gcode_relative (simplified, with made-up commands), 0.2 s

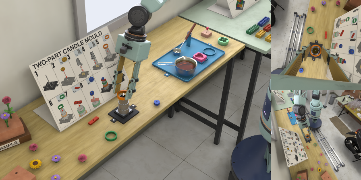R 825 237 134, 19 27 -94, 82 -58 0, 54. Camera 658 1598 1253, 6 -77 -63, -100 -9 0

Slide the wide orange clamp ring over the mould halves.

G91 G1 X-0.3 Y0.0 Z-6.2 A0.0 B0.0 C0.0 S44.9
